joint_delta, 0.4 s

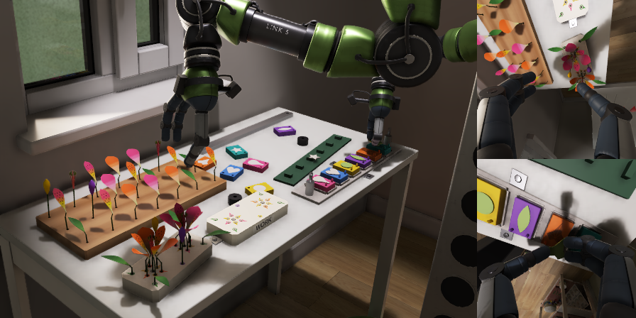R joints 14 -22 94 27 -100 43, 248 -215 52, 2 -2 -100, 50 -87 3, 18, tips 0 -17 129, 12 18 131, -12 18 131. L joints 30 -14 117 -32 -112 -55, 317 422 221, 24 14 -96, -92 35 -18, 64, tips 0 41 146, 12 -40 147, -12 -40 147. Torso joints 789. Base. Camera -318 1021 608, 58 -69 -43, -76 -65 4

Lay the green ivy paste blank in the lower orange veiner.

R472532435505534503485t500503499i500497499m500497499 L500500500500500500501t500499500i500500500m500500500 B500500500
